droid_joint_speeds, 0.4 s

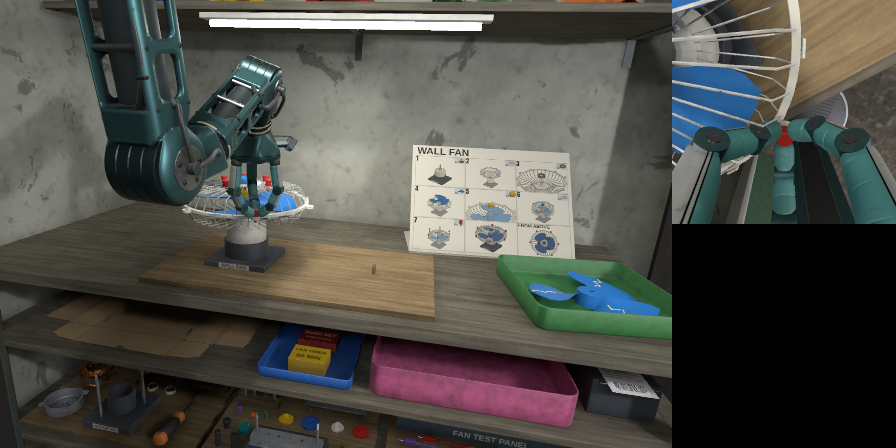R joints -39 2 120 22 -87 149, 323 245 165, 2 0 -100, -25 -97 0, 8, tips 0 -11 151, 11 6 151, -11 6 151. Torso joints 835. Base. Camera 13 -514 370, 53 81 -27, 84 -54 5

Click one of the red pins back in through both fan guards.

[0.00, 0.01, 0.08, 0.00, -0.07, 0.03, 0.80, 0.000, 0.000, 0.000, 0.000, 0.000, 0.000, 0.000, 0.000, 0.000, 0.000, 0.000, 0.000, 0.000]
